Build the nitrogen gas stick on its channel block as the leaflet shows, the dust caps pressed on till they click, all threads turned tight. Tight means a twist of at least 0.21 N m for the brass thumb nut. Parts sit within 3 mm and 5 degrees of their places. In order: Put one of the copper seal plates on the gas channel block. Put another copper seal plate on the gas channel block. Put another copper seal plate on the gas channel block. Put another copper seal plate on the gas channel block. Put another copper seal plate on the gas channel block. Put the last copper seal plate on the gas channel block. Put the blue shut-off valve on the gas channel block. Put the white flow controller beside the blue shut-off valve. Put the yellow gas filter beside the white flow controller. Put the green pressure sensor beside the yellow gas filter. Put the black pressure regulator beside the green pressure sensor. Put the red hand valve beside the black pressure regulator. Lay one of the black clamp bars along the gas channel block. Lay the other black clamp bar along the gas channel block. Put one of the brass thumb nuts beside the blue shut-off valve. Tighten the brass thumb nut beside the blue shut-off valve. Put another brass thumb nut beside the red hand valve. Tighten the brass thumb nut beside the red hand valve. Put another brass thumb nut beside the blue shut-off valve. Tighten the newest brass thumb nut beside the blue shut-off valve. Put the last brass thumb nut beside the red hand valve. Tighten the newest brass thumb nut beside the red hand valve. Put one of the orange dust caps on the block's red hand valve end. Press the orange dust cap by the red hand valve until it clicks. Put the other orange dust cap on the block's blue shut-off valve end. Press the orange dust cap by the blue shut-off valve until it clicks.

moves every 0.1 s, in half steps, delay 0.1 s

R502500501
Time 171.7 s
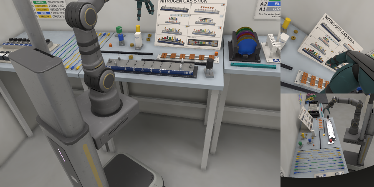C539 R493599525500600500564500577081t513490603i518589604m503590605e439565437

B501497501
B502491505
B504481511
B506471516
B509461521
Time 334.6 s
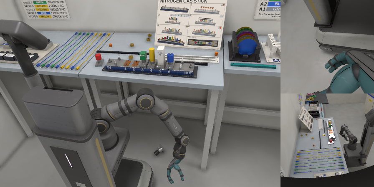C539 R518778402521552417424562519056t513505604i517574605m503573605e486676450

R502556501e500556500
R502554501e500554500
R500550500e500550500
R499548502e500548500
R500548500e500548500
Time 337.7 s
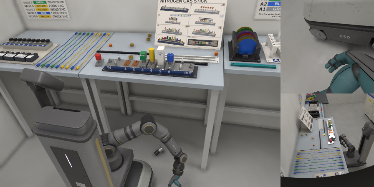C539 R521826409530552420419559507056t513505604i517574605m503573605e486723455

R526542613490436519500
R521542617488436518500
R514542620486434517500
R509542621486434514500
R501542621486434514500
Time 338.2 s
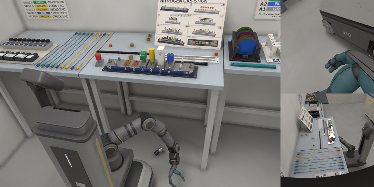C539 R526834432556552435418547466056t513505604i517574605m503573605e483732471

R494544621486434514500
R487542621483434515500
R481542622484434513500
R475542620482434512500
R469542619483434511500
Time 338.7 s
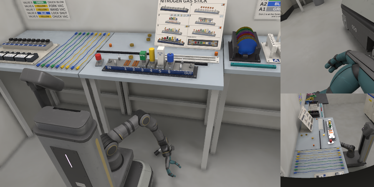C539 R526843458576553461440532427056t513505604i517574605m503573605e475741487

R463542617482432509500
R455542614482432509500
R448542614483432508500
R442542613481434507500
R434540610482434505500
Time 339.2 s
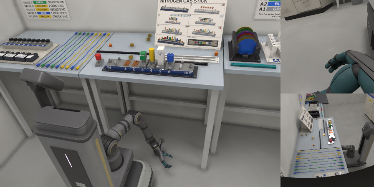C539 R518852483583556493480518404056t513505604i517574605m503573605e461750499

R429540607482434505500
R423538602483432503500
R419538597484434502500
R420534588487438501500
R427530577490446501500
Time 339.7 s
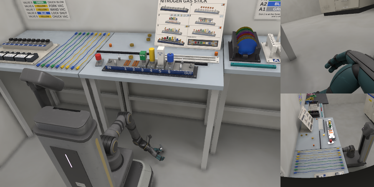C539 R503860506577559524527505404056t513505604i517574605m503573605e444758506

R439522560493458500500
R454516544496468499500
R472510524
R488504511
hold
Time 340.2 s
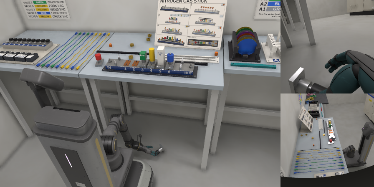C539 R490865519567561543554500416056t513505604i517574605m503573605e432763507

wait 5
R501500498
hold
hold
R509518504
R519538508499500502500
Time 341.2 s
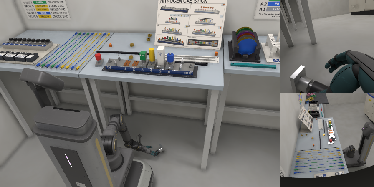C539 R490866520566561543555500416056t513505604i517574605m503573605e432763507

R527554510
R527554510
R523544508500500500500
R517530507
R511520505
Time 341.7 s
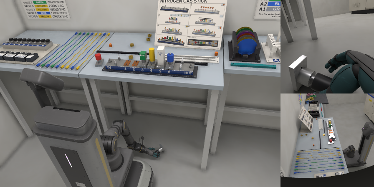C539 R495875521566561543554500416056t513505604i517574605m503573605e436773503

R508516506
hold
hold
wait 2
Rt500507500i500494500m500495500
hold
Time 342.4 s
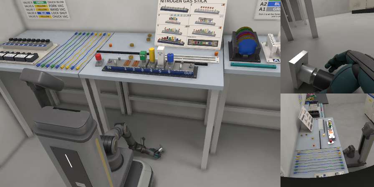C539 R497878522566561543554500416056t513505604i517574605m503573605e437778501

Ri500494500m500495500
Rt500505500i500495500m500495500
Rt500504500i500495500m500495500
Rt500504500i500495500m500495500
Rt500504500i500496500m500495500
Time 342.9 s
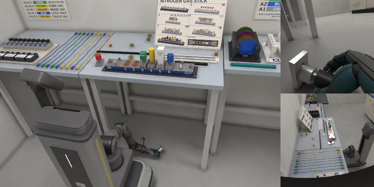C539 R497878522566561543554500416040t513513604i517565605m503566605e437777501

Rt500504500i500496500m500495500
Ri500496500m500495500
R500500500t500498500i500496500m500495500
Rt500498500i500501500m500495500
Rt500504500i500498500m500499500
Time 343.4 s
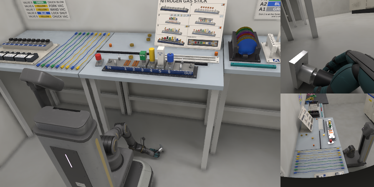C539 R497878522566561543554500416032t513515604i517559605m503558605e437777501

Rt501513498i500494499m500498499
Rt501516497i500491498m500497498
Rt501512497i500493498
Rt501513497i500492498m500495498
R500498500
R500496500
R500490500
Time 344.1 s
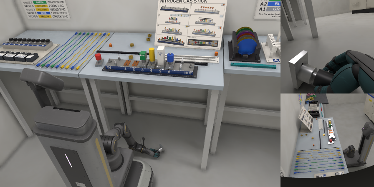C539 R497878522566561543554500416029t513517604i518558605m503558605e437778501

R500486500
R500480500
R499476502
R500470500t502515497i500491498
R499466502t503517496i499489497m501494498
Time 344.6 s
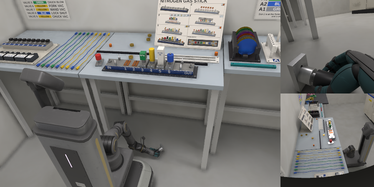C539 R497875522566562543554500416028t512517604i518558605m503558605e436773503

R500462500t503519496i499488497
R500462500
R498462499t504520495i500487496m500493498e504462515
R500468500e505468511
R500474500
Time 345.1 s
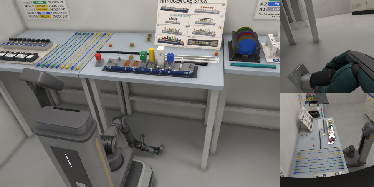C539 R496868522566562543555500416027t511518604i517558605m503557604e436767506

hold
hold
hold
hold
R495492497500512500500
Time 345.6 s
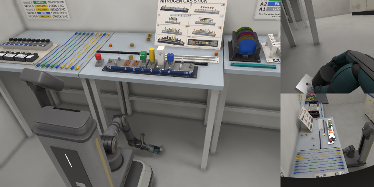C539 R497865522566562543554500416027t512518604i518558605m503556604e436764507

R492484494499522502500
R488474492496538507500
R491468489494548513500
R493462486493556522500
R498460482492560531500
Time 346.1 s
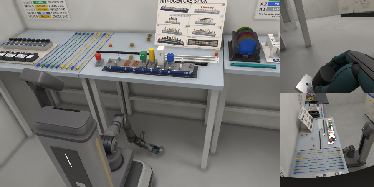C539 R495862520571565527535500406027t512517604i518558605m503556604e442759506

R502458479493560536500t505521494m501495499
R505458477493558539500
R509458475497558541500
R514458471500556543500
R518458466504558541500
